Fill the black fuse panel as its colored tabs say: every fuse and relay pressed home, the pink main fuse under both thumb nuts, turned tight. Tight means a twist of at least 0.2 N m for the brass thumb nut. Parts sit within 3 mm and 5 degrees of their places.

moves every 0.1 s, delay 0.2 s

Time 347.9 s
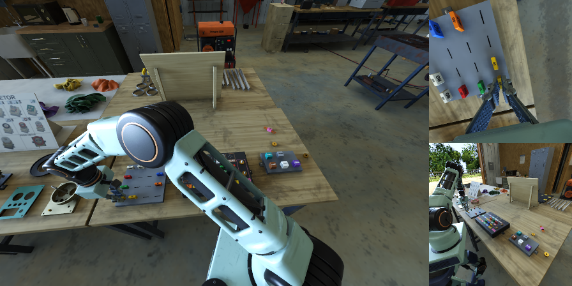C550 R397652304501600500509500400008e474542293

R500486500
R508476503
R521470507
R534472512
R544481515
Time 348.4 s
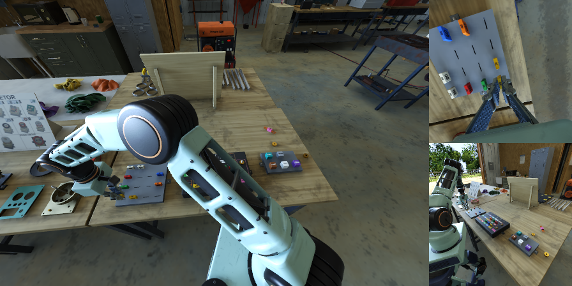C550 R399647304501600500510500400008e476538292

R548490517
R550494518
R550494518
R550494518
R550494518
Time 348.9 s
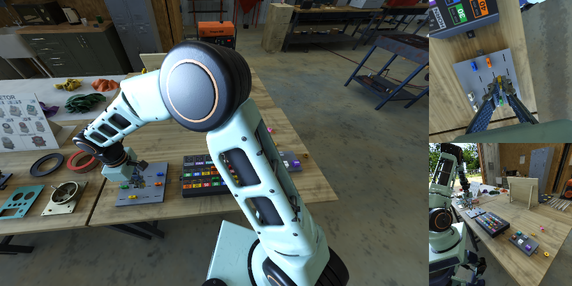C550 R425637314500600500509500400008e495523294

R551495518
R551495518
R550494517
R550494518
R551494518
